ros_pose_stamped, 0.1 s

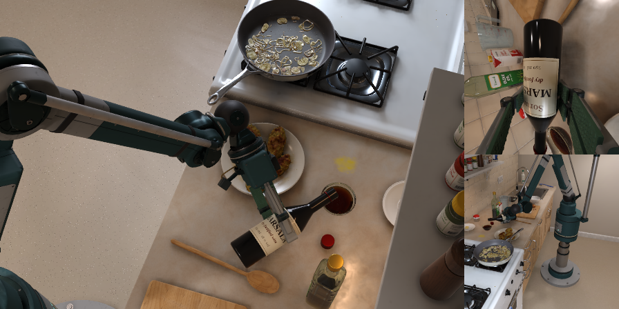R 759 -115 976, 8 -78 -62, 4 62 -78, 72. Camera 448 -535 2349, 18 43 -89, 90 -43 -2
pose: {position: {x: 0.7591, y: -0.1150, z: 0.9758}, orientation: {x: 0.002, y: 0.900, z: -0.433, w: 0.046}}
gripper: {position: 0.0722}

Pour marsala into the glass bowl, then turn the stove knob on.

pose: {position: {x: 0.7592, y: -0.1150, z: 0.9792}, orientation: {x: 0.004, y: 0.901, z: -0.432, w: 0.051}}
gripper: {position: 0.0626}
